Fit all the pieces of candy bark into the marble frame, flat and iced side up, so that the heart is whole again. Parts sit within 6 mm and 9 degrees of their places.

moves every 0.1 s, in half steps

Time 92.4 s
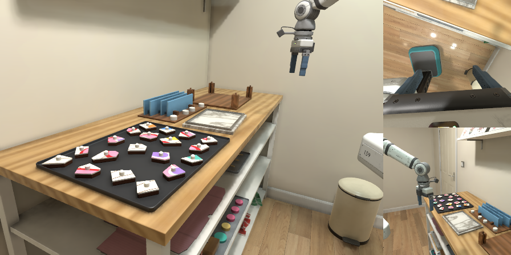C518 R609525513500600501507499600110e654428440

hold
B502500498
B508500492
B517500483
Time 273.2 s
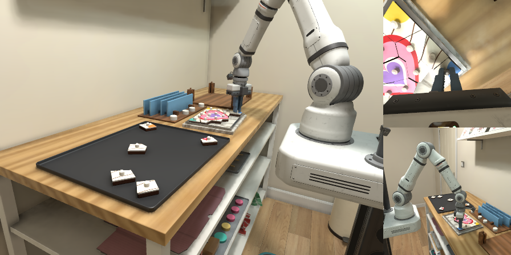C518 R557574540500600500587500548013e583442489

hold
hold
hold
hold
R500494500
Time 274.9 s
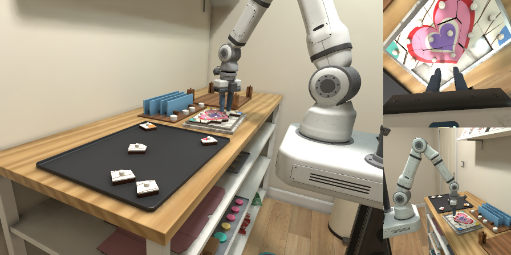C518 R539566511500600501585500553026e578434469

R437500403497496500500
R435500402500496500500
R435500402499494502500
R435500402499494502500
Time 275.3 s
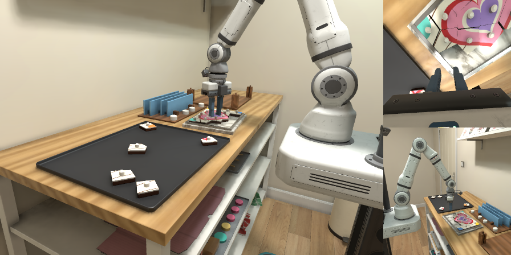C518 R524566488500600501583500556026e573433460

R437500403499494502500
R435500402
R435500402497494500500
R435500402497494500500
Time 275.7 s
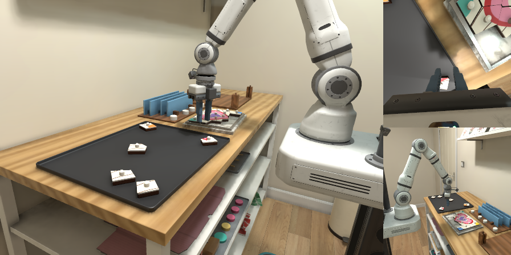C518 R512566469500600501580500559026e568434452

R436500405499494502500
R435500402500496500500
R435500402500494500500
R435500402497494500500
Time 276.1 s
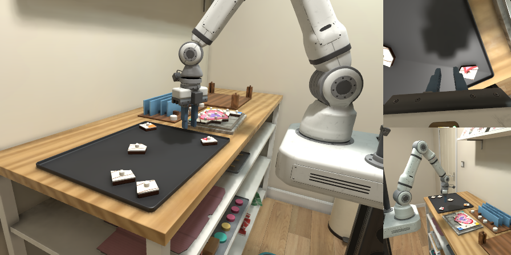C518 R501566451500600501579499562026e561436444

R435500402497494500500
R434498403499496502500
R434500403499496502500
R435500402499494502500
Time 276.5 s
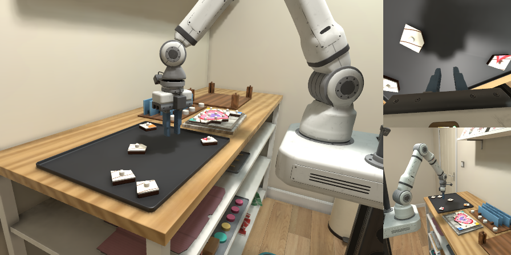C518 R488566431500600501576500564026e553441435

R435500402
R435500402500494500500
R437500403
R437502403497494500500
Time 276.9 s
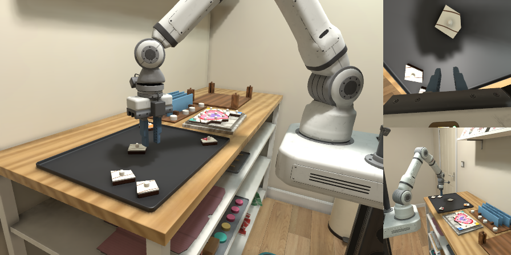C518 R474566409500600501574500567026e545447425

R437504406497494500500
R443506415
R450508425499496502500
R465510446
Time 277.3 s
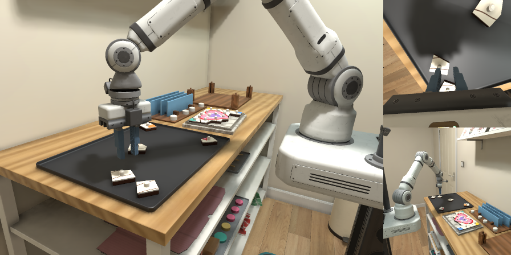C518 R463567392499600500571500570026e538456417

R478510465
R490508483500498500500
R495504494
hold
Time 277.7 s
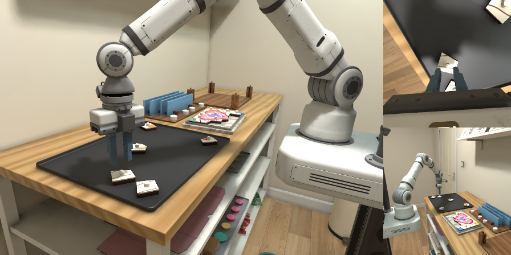C518 R461569389500600500571500571026e535460414

hold
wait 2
R500506500
R500514500
R500524500
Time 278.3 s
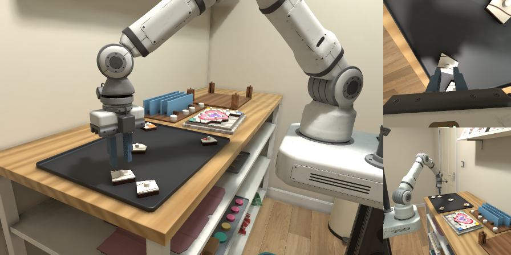C518 R461570389499600500571500571026e535460414

R500530500
R502530501
R500526500
R500518500
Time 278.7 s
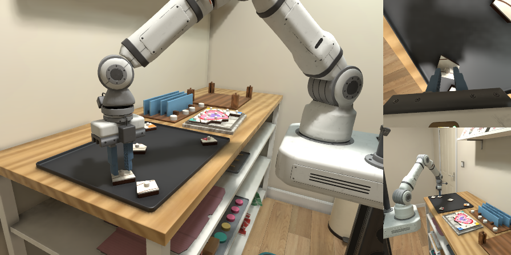C518 R461576389500600500571500571026e533463413

R500510500
hold
R500500500
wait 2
R500500500500500500474
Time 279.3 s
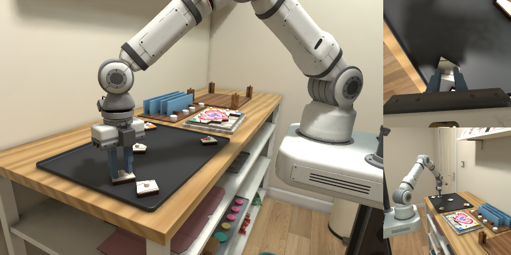C518 R461577389500600500571500571026e532464413

hold
hold
hold
hold
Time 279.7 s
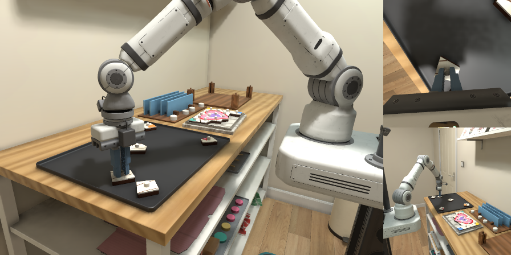C518 R461577389500600500571500571011e532464413

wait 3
R500490500
R502482501
R502468501
R503462502
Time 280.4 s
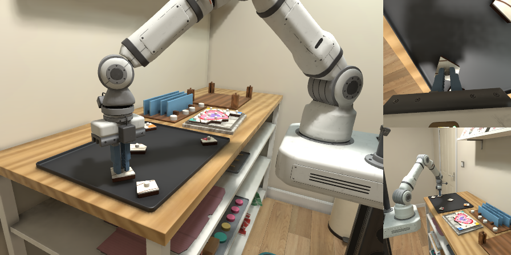C518 R461574389499600500571500571011e533462413

R506458509500498500500
R514460522500496500500
R527470544500492500500
R538482564500488500500
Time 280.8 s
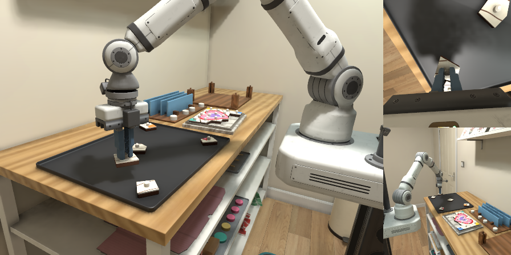C518 R463567393499600500569501573011e538456416

R550494581500482500500
R557498592500480500500
R562498596501480498500
R560498598501480498500
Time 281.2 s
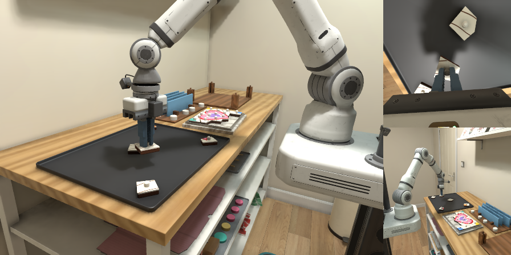C518 R473566409499600500560501580011e545448426

R560500598501478498500
R560500598501478498500
R560498598501480498500
R560498598500480500500
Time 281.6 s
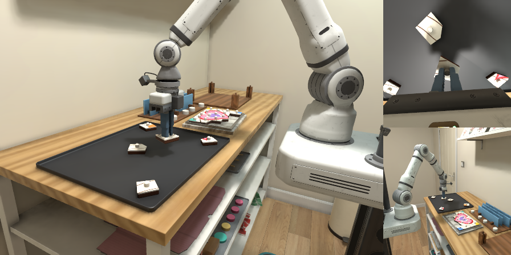C518 R486566431500600500546500589011e552441435

R560500598500480500500
R560500598500478500500
R560500598501478498500
R560498598503480500500
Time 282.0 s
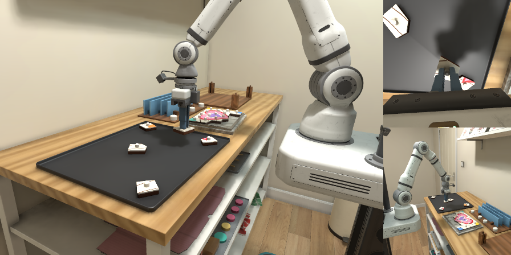C518 R498566451500600499532501595011e559437444

R560498598503480500500
R560500598501480498500
R560500598501480498500
R558500598501478498500
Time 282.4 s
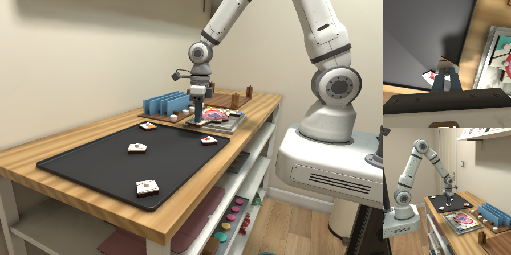C518 R510566471500600500518500598011e566435452

R559500596502478501500
R557500595502480501500
R555502588501482498500
R546504577501484498500
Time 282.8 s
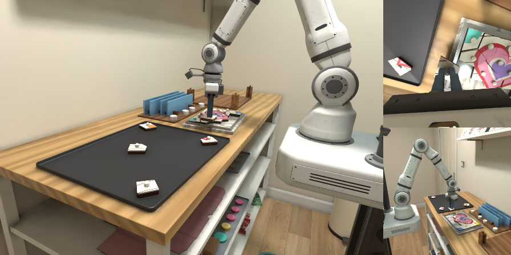C518 R522566490500600500504500600011e571434460

R532506555501488498500
R520506537
R510504517503496500500
R503502507
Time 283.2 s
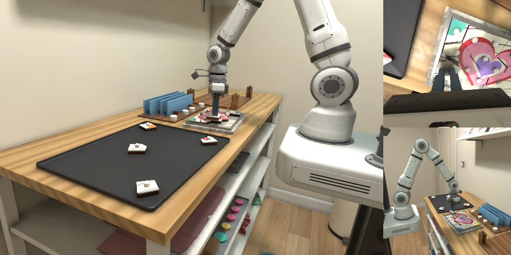C518 R527567498500600500498500600011e572435464

hold
hold
R500504500
R498508499
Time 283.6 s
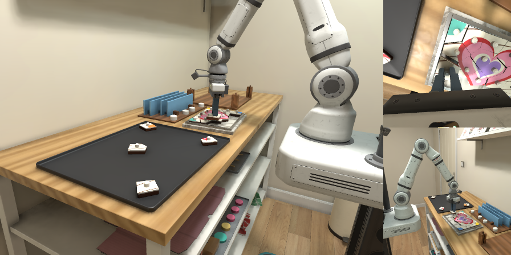C518 R527568498500600501498499600011e572435464

R498512499
R498514499
R500518500
R500518500
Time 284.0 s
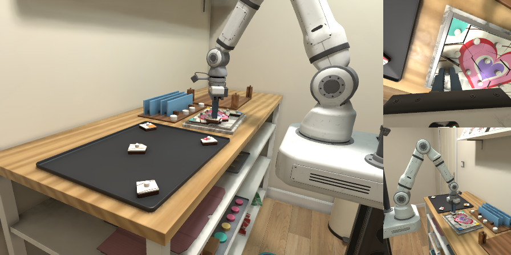C518 R526571498500600501498499600011e570436466

R500518500
R500516500
R500512500
R499508502
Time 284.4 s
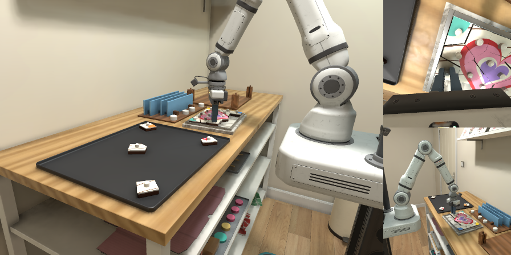C518 R526574498500600501498499600011e567438467

R499506502
R500504500
R500502500
hold
hold
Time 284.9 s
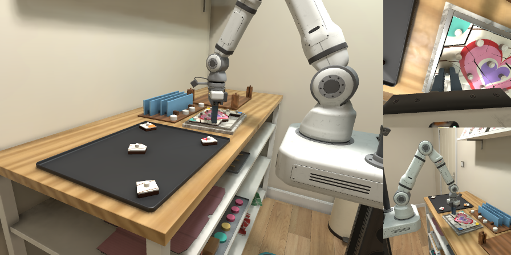C518 R526575498500600501498499600011e567438468

R500500500500500500515
R500498500
hold
hold
hold
